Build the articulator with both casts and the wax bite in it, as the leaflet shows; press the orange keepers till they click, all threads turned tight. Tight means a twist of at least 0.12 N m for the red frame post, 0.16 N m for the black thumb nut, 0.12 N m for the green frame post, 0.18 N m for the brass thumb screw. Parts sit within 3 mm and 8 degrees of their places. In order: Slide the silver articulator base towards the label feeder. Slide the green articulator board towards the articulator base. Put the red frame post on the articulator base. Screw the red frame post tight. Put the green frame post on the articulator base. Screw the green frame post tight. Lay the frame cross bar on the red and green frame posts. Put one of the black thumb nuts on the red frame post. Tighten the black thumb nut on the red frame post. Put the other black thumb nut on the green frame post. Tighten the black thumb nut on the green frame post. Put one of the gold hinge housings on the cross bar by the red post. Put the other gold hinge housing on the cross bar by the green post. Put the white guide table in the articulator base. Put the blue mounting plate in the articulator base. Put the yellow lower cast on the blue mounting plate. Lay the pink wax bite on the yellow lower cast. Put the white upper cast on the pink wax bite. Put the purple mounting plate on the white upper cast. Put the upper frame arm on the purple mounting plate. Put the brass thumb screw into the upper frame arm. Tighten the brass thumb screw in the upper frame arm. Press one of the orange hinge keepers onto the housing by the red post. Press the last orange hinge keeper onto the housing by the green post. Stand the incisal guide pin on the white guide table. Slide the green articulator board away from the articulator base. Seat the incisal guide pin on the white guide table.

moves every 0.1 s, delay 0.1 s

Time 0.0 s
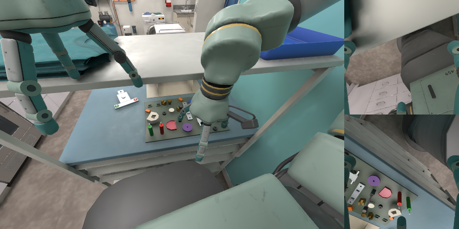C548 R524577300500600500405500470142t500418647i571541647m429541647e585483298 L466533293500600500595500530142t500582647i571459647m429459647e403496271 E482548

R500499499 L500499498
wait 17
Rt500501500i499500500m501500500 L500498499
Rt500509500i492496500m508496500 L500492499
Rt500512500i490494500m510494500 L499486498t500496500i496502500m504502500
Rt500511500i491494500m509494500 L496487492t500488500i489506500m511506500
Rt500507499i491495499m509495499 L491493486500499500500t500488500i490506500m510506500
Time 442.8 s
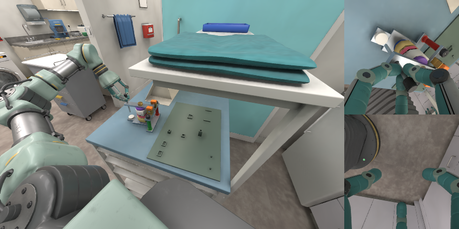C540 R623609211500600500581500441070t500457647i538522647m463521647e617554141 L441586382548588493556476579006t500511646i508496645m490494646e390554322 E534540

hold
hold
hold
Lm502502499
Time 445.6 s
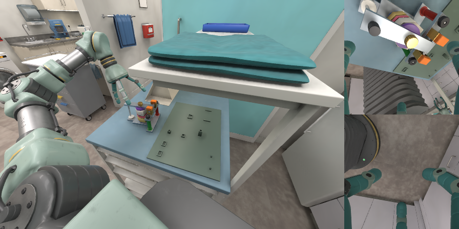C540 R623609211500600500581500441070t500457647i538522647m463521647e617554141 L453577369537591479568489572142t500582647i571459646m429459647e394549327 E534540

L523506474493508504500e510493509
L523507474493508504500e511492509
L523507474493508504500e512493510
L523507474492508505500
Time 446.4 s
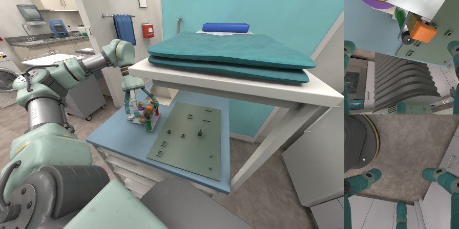C540 R623608211500600500581500441070t500457647i538522647m463521647e617554141 L468582352521588458581508558142t500582647i571459646m429459647e401545333 E534540

L521509473493508504500
L520509472493508503500
L520509472493508503500
L520509472493507503500
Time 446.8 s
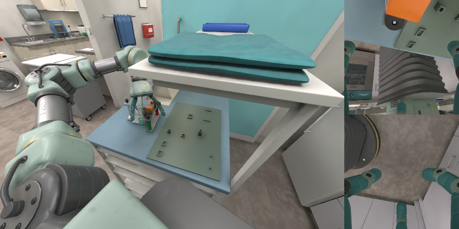C540 R622608211500600500581500441070t500457647i538522647m463521647e617554141 L475585343513585450585517549142t500582647i571459646m429459647e406544337 E534540

L520509472493507503500
L519509472494507503500
L519509472494507502500
L518509472495507502500
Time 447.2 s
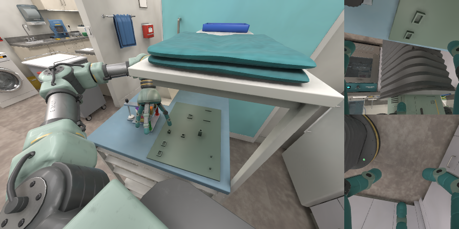C540 R622608211500600500581500441070t500457647i538522647m463521647e617554141 L482588333505582442588524541142t500582647i571459646m429459647e413544341 E534540

L519509472495507502500
L518509471496507502500
L518510471496507502500
L518510471497506501500e525501511
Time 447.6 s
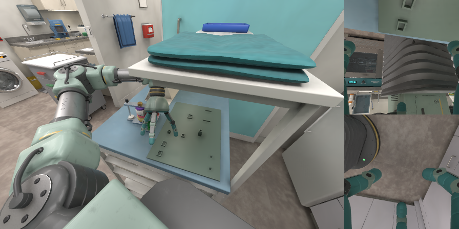C540 R622608210500600500581500441070t500457647i538522647m463521647e617554141 L488592324497578438591528531142t500582647i571459646m429459647e420545345 E534540

L518510471497506501500
L517510471498506501500
L517510471498506501500
L517509471499506500500
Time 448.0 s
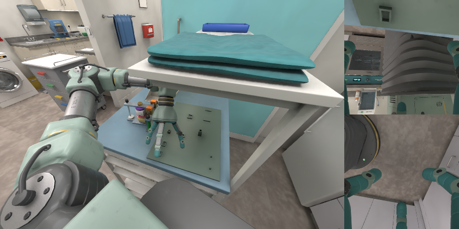C540 R622609210500600500581500441070t500457647i538522647m463521647e617554141 L494596314491576436592531524142t500582647i571459646m429459647e428546349 E534540

L517510471500506500500
L517510471502507500500
L516511471502506500500
L515511473503506500500
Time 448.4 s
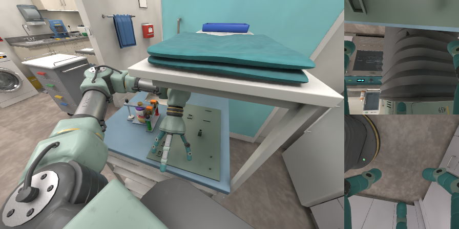C540 R622609210500600500581500441070t500457647i538522647m463521647e617554141 L500599304486577437594531517142t500582647i571459646m429459647e437548352 E534540

L513511476503505500500
L511510480503505500500
L508511485503504499500
L504511489
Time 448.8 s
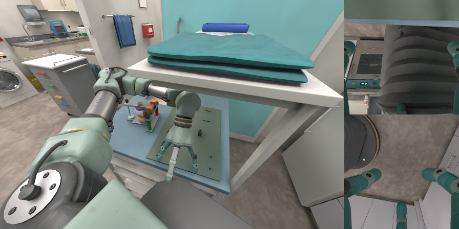C540 R622609210500600500581500441070t500457647i538522647m463521647e616554141 L504603297481579441594531512142t500582647i571459646m429459647e448549354 E534540

L501508494
hold
hold
hold
